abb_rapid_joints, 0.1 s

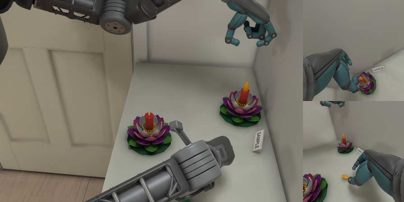R joints 51 31 -54 78 86 -54 10, 607 -47 55, -29 53 -80, 87 49 0, 15, tips 15 26 124, 15 68 125, 6 43 74, -10 40 66. L joints 64 13 -30 76 26 -93 27, 703 146 245, 0 -6 -100, -100 -1 0, 25, tips 16 -19 107, 16 -75 107, 6 -43 74, -10 -40 66. Torso joints 286. Base. Camera 539 -572 647, -9 76 -64, 99 11 0
T_ROB_R: MoveAbsJ [50.6,30.8,-53.6,78.5,85.9,-53.6,9.6], vmax, fine, tool0;
T_ROB_R: g_MoveTo 15.3;
T_ROB_R: Set_thumb [15.0,25.5,124.5];
T_ROB_R: Set_index [15.1,68.2,125.1];
T_ROB_R: Set_middle [6.1,43.4,74.1];
T_ROB_R: Set_ring [-9.8,40.2,65.9];
T_ROB_L: MoveAbsJ [64.0,13.3,-30.0,76.4,26.1,-93.5,27.2], vmax, fine, tool0;
T_ROB_L: g_MoveTo 24.8;
T_ROB_L: Set_thumb [16.0,-19.2,106.7];
T_ROB_L: Set_index [16.4,-74.9,107.3];
T_ROB_L: Set_middle [6.1,-43.3,73.9];
T_ROB_L: Set_ring [-10.2,-40.0,65.5];
Set_torso [286.3];
Set_base [0.0,0.0,0.0];

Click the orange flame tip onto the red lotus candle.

T_ROB_R: MoveAbsJ [47.6,28.5,-48.7,71.7,96.5,-55.3,1.7], vmax, fine, tool0;
T_ROB_R: g_MoveTo 15.7;
T_ROB_R: Set_thumb [15.2,25.7,124.7];
T_ROB_R: Set_index [14.6,68.6,124.9];
T_ROB_R: Set_middle [6.0,43.4,73.6];
T_ROB_R: Set_ring [-9.8,40.3,65.6];
T_ROB_L: g_MoveTo 25.0;
T_ROB_L: Set_thumb [16.1,-19.9,107.2];
T_ROB_L: Set_index [16.4,-74.9,107.2];
T_ROB_L: Set_middle [6.1,-43.6,73.7];
T_ROB_L: Set_ring [-10.3,-40.4,65.0];
Set_base [-0.1,0.0,0.0];
